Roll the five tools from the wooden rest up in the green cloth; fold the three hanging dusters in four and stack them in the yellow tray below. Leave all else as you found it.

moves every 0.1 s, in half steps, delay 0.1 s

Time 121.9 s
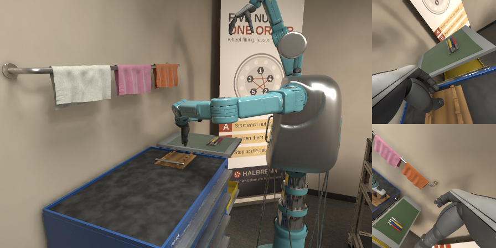C514 R575459598500600500411500546096t515488623i521606624m504606625e635465615 L495597544501600500495500400022t515472624i521435625m504435626e533541464

L448504434498536501500e491502524
L450504439498534501500
L456510447498530501500
L464516455498524501500
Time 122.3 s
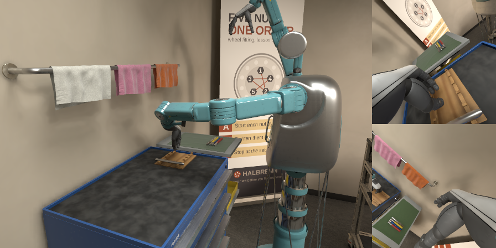C514 R575459598500600500411500546096t515488623i521606624m504606625e635465615 L484598530501600500470500405022t515472624i521435625m504435626e531542470

L475520465500518500500
L482520475500512500500
L487520486498508501500
L493520494
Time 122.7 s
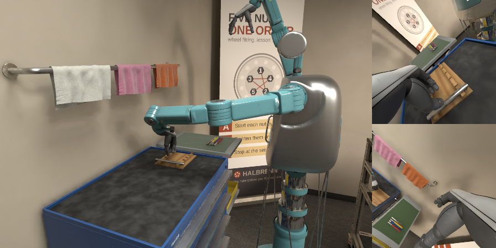C514 R575459598500600500411500546096t515488623i521606624m504606625e635465615 L479601523501600500459501409022t515472624i521435625m504435626e530545477

L499516498
L499510498
hold
L500502500
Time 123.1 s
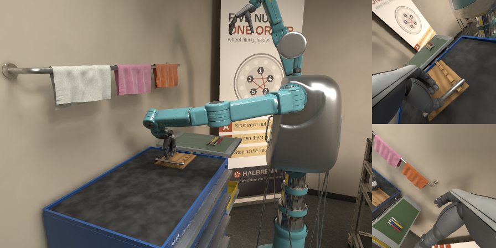C514 R575459598500600500411500546096t515488623i521606624m504606625e635465615 L479604523501600500458500409022t515472624i521435625m504435626e530546478

hold
hold
L500504500
L500508500
L500514500501500502500
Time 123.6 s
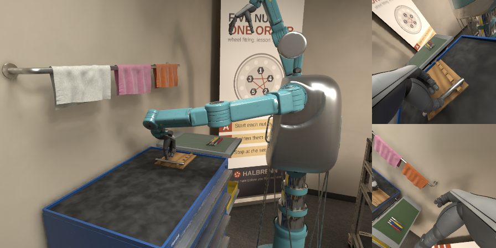C514 R575459598500600500411500546096t515488623i521606624m504606625e635465615 L479605523501600499458500409022t515472624i521435625m504435626e530546478

L500520500
L502522499
L502520499
L500516500
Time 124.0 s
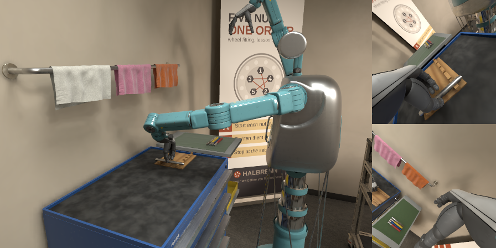C514 R575459598500600500411500546096t515488623i521606624m504606625e635465615 L479610522500600500458500409022t515472624i521435625m504435626e530548478

L500512500
hold
hold
hold
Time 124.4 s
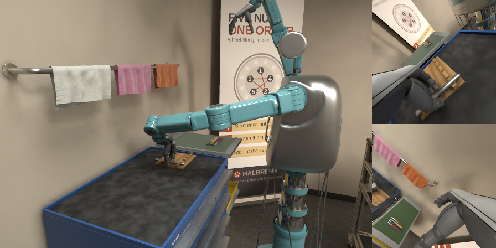C514 R575459598500600500411500546096t515488623i521606624m504606625e635465615 L479611522500600500458500409022t515472624i521435625m504435626e530549479

Lt500495500i500505500m500506500
hold
Li500506500m500506500
Lt500496500i500506500m500506500
Lt500496500i500506500m500506500
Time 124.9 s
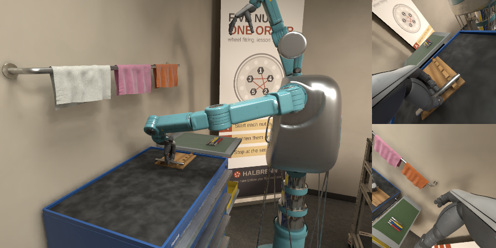C514 R575459598500600500411500546096t515488623i521606624m504606625e635465615 L479611522500600500458500409012t516468624i521441626m504441626e530549478

Lt500496499i500503499m500502499
Lt501489496i500506497m500503497
Lt501482493i499510495m500505496
Li499511495
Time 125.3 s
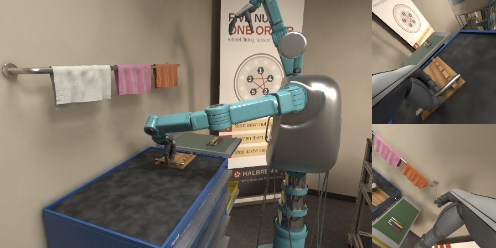C514 R574459598500600500411500546096t515488623i521606624m504606625e635465615 L479611522500600500458500409009t516466624i521442625m504442625e530549478

Lt501483494i499512495m500508497
hold
hold
L500494500t502483494m501507497
L500490500
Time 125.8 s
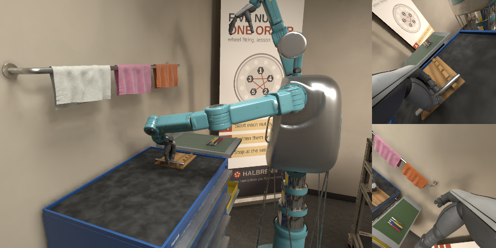C514 R575459598500600500411500546096t515488623i521606624m504606625e635465615 L479611522500600500458500409009t515466624i521442625m503442626e530549478

L500482500
L501474502
L502466504500498500500
L505462506500496500500e501476482
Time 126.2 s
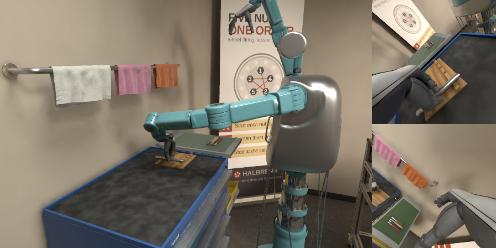C514 R574459598500600500411500546096t515488623i521606624m504606625e635465615 L479606523500600500459500409009t516466624i521442625m504442626e530547477

L510462513500492500500e504474474
L519464522502488499500
L526470534502484499500
L532478542500478500500
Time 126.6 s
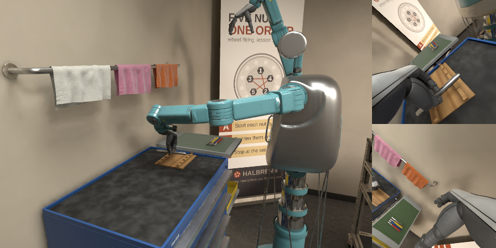C514 R575459598500600500411500546096t515488623i521606624m504606625e635465615 L483599527500600500466500406009t516466624i521442625m504442626e531542470

L539486553500472500500
L545492561500466500500
L550496567500464500500e506486480
L553498568502464499500e503482488
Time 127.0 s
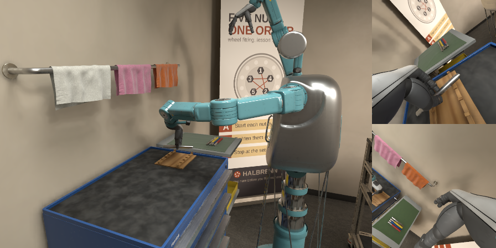C514 R575459598500600500411500546096t515488623i521606624m504606625e635465615 L492597540499600499489499401009t516466624i521442625m504442626e533540464

L553498568502464499500
L553496568502462499500
L554496570502462499500
L554498570502464499500
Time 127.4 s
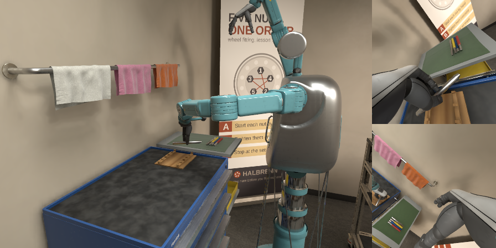C514 R575459598500600500411500546096t515488623i521606624m504606625e635465615 L503597554499600499516500401009t516466624i521442625m504442626e533536466

L554498570502464499500
L553498568500462500500
L551498569500462500500e483492560
L551498569502462499500e485494568
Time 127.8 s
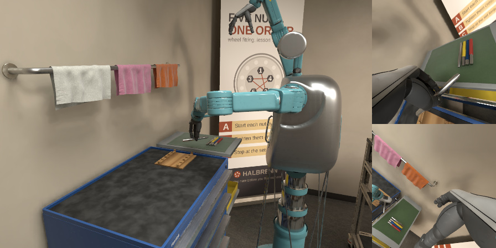C514 R575459598500600500411500546096t515488623i521606624m504606625e635465615 L515597569500600499541499409009t516466624i521442625m504442626e529534476

L551496569502462499500
L551496569502462499500
L551498569502462499500
L551498569500462500500
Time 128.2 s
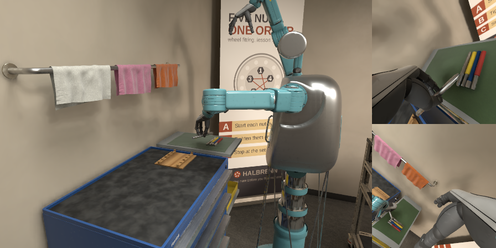C514 R575459598500600500411500546096t515488623i521606624m504606625e635465615 L526596584500600500564500423009t516466624i521442625m504442626e527535493

L553498568500462500500e509502608
L553498568501464502500e517500606
L548502562501468502500e524506601
L543506555500470500500e528510586
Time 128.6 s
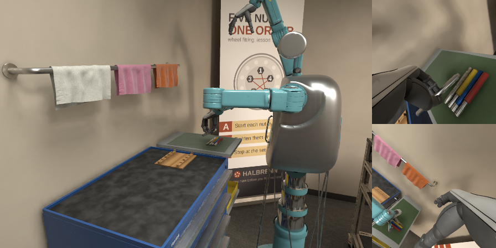C514 R575459598500600500411500546096t515488623i521606624m504606625e635465615 L536596598500600500582500443009t516466624i521442625m504442626e531536515

L533516544500476500500e528516571
L527520536500482500500e525516555
L520528524500488500500e517520538
L511530515502492499500e513518525
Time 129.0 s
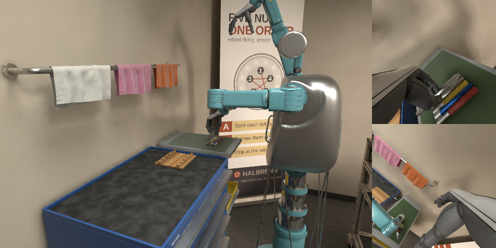C514 R575459598500600500411500546096t515488623i521606624m504606625e635465615 L542601606500600500589500455009t516466624i521442625m504442626e536540528

L505532506
L501528502
L500526500
L500520500
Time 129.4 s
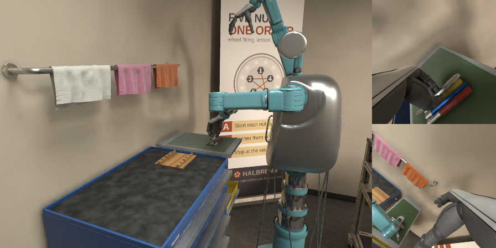C514 R575459598500600500411500546096t515488623i521606624m504606625e635465615 L543607607500600500590500457009t516466624i521442625m504442626e537544529

L500514500
L500508500
L500504500
L500504500
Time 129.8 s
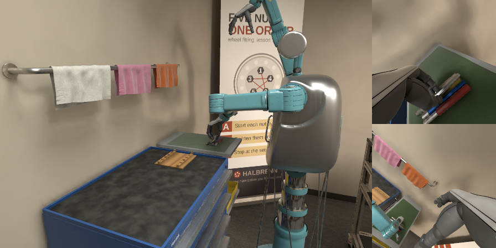C514 R575459598500600500411500546096t515488623i521606624m504606625e635465615 L543609607500600501590500457009t516466624i521442625m504442626e537545529

hold
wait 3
L502500499
L502500499498502501500
L502502499
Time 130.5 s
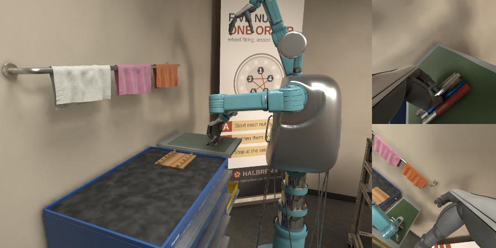C514 R575459598500600500411500546096t515488623i521606624m504606625e635465615 L543610607500600500590500456009t516466624i521442625m504442626e537545529

hold
Lt501487496i500509497m500506497
Lt500496499i500503499m500502499
Lt500501500i500499500m500499500
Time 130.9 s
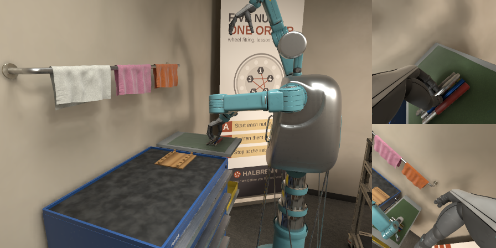C514 R575459598500600500411500546096t515488623i521606624m504606625e635465615 L543610607500600500590500456009t516466624i521442625m504442625e537545529

Lt500501500m500498500
Lt500501500i500498500m500498500
Lt500502500i500497500m500497500
Lt500503500i500495500m500495500
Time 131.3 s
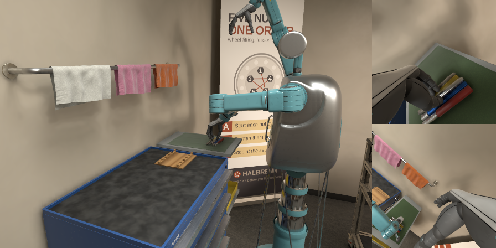C514 R575459598500600500411500546096t515488623i521606624m504606625e635465615 L543610607500600500590500456013t515468624i521440625m504440626e537545529

hold
hold
Lt500501500
hold
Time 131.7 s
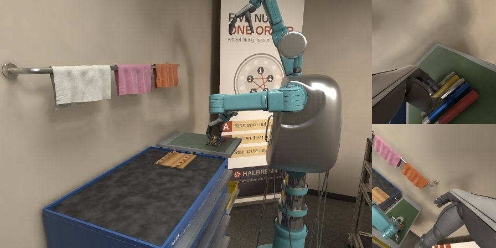C514 R575459598500600500411500546096t515488623i521606624m504606625e635465615 L543610607500600500590500456019t515470624i521436625m504435626e537545529

hold
hold
hold
L500498500t500506500i500494500m500494499
L500494500
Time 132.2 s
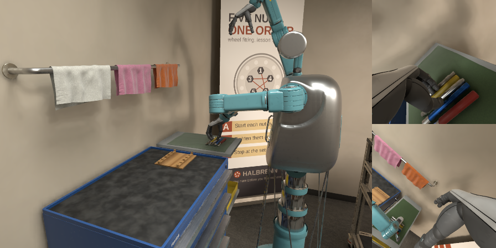C514 R575459598500600500411500546096t515488623i521606624m504606625e635465615 L543610607500600500590500456020t515470624i521436625m504435626e537545529

L500488500m500495500
L500484500
L501478497t500501500
L500474496
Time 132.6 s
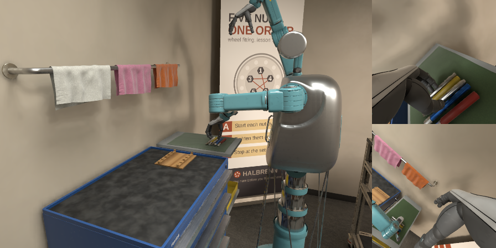C514 R575459598500600500411500546096t515488623i521606624m504606625e635465615 L543607606500600500590500456031t515476624i521430625m504429625e537544529

L502474490
L503478481500502500500
L505482472
L507486462501502502500e485484472
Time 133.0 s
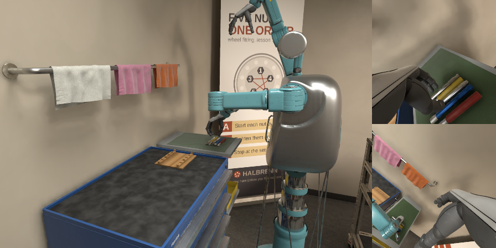C514 R575459598500600500411500546096t515488623i521606624m504606625e635465615 L544602604500600500589500455032t515476624i521430625m504429625e535541526

L509494452501502502500e484488464
L511500442500504500500e482494455
L513504437500504500500e483500453
L512506435e482498451
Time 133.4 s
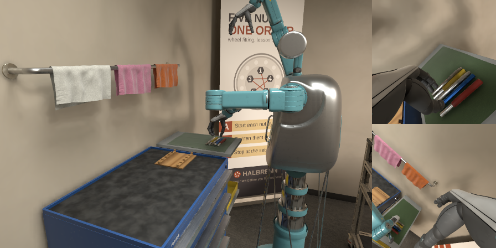C514 R575459598500600500411500546096t515488623i521606624m504606625e635465615 L546601593499600501588501453032t515476624i521430625m504429625e531540517

L510504440500502500500
L510504445500504500500
L508504455
L506504464
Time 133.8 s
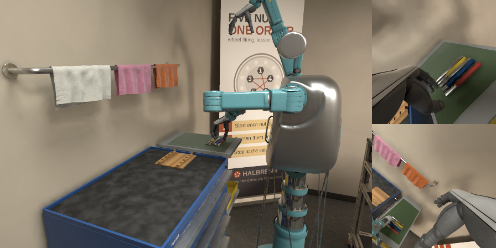C514 R575459598500600500411500546096t515488623i521606624m504606625e635465615 L548602580498600502587502451032t515476624i521430625m504429625e529540508

L505504476
L504502485
L501502493500502500500
hold
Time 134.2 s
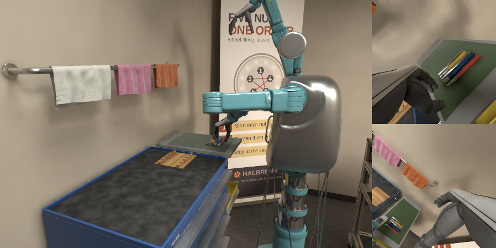C514 R575459598500600500411500546096t515488623i521606624m504606625e635465615 L549602576498600502587502451032t515476624i521430625m504429625e528540505

L500500500
hold
hold
R497502499498500501500
R489504496495500502500
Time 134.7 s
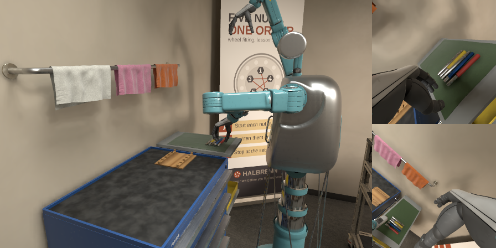C514 R574459597500600499411500546096t515488623i521606624m504606625e635465615 L549602576498600502587502450032t515476624i521430625m504429625e528540505

R481508491491498504500
R470514487485498505500
R460518481476496506500
R454522475468496508500e487512530
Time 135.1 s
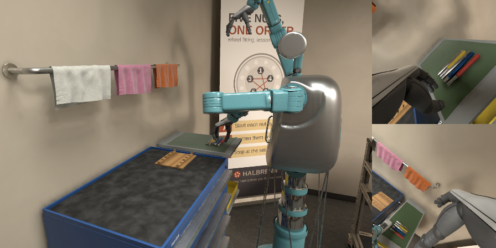C514 R568462594496599488410502544096t515488623i521606624m504606625e632467618 L549602576498600502587502450032t515476624i521430625m504429625e528540505

R449524466460498509500e488514536
R449526460453498508500e481520541
R449526451443500506500e477528546
R451526445435502501500e476532548
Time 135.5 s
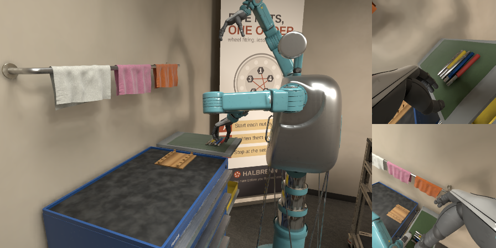C514 R557467584492590456409511541096t515488623i521606624m504606625e628471626 L549602576498600502587502450032t515476624i521430625m504429625e528540505

R455520444425504494500e475536551
R461514443416506490500e475542555
R468506444407508483500e476550559
R473498455400510473500e479556560
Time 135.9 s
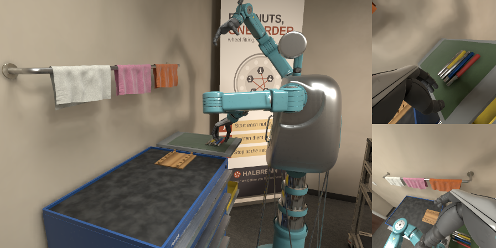C514 R549469570494551414413540530096t515488623i521606624m504606625e623480637 L549602576498600502587502450032t515476624i521430625m504429625e528540505

R477488469394512460500
R479482483389514449500
R477482504385514440500
R474484525384512432500
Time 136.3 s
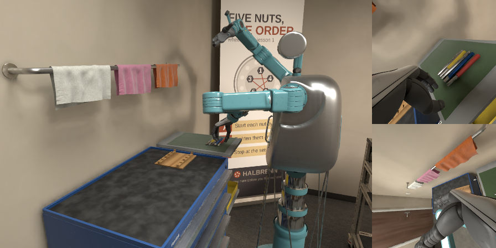C514 R544463566488476404436576489096t515488623i521606624m504606625e619493649 L549602576498600502587502450032t515476624i521430625m504429625e528540504

R467494548382510424500
R462508566381510416500
R457528581381508411500
R456552592380506409500
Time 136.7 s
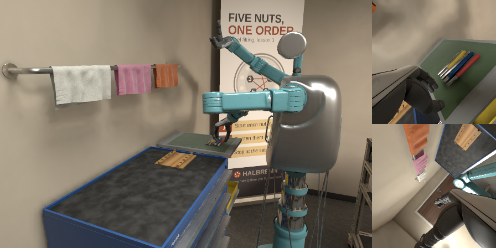C514 R535462581450427453478563426096t515488623i521606624m504606625e619509659 L549602576498600502587502450032t515476624i521430625m504429625e528540504

R457580599381506407500
R461604599384506408500
R470628593385508411500e527576530
R482648583388512412500
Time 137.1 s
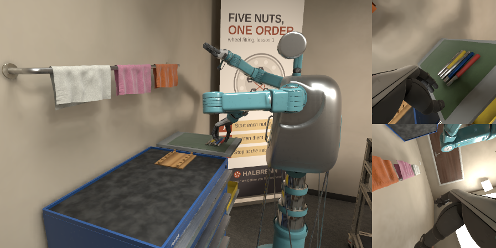C514 R525485603408463510493490401096t515488623i521606624m504606625e624526667 L549602576498600502587502450032t515476624i521430625m504429625e528540504

R490666570393518414500e528560518
R498686558402524415500e523550512
R510694546411530420500e522544510
R530690537418536425500e521540508
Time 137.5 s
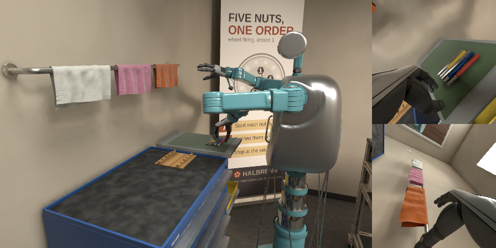C514 R525526617411537527455440433096t515488623i521606624m504606625e629538670 L549602576498600502587502450032t515476624i521430625m504429625e528540504

R550682528426540428500e520536506
R565668523435542435500e521532504
R574652517446544439500e519530503
R581632514455544444500e519526503
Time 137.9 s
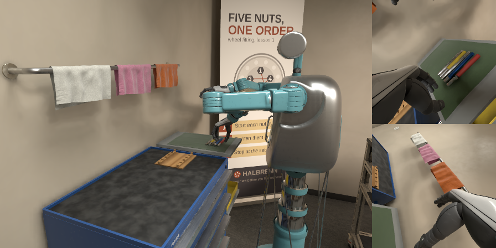C514 R539564622448584518415451483096t515488623i521606624m504606625e634546671 L549602576498600502587502450032t515476624i521430625m504429625e528540504

R583614509463540451500e519522503
R580596508471538456500e513518501
R575580506478534462500e512516501
R568562504483530468500
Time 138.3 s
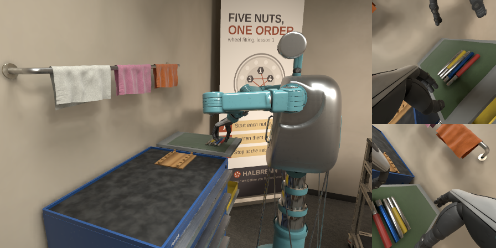C514 R558586623481598506403481517096t515488623i521606624m504606625e638550672 L549602576498600502587502450032t515476624i521430625m504429625e528540505

R556548503488526474500
R545536502493520479500
R531524501495512485500
R518514501497506493500
